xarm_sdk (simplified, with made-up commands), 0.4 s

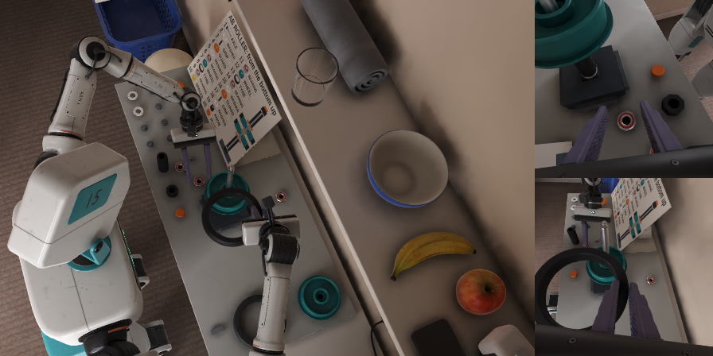R 482 -17 348, 15 59 -79, 97 -24 0, 16. L 413 238 69, -9 -61 -79, -99 14 0, 53. Base. Camera 186 -373 1586, 26 32 -91, 92 -38 13
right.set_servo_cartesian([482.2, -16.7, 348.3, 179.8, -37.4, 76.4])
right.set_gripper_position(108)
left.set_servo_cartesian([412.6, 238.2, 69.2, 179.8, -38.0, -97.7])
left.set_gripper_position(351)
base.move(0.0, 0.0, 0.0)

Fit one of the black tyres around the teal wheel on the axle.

right.set_servo_cartesian([499.8, 46.8, 414.3, 180.2, -37.8, 71.1])
right.set_gripper_position(0)
left.set_servo_cartesian([412.5, 238.2, 69.2, 179.8, -38.0, -97.7])
base.move(-0.1, 0.0, 0.0)
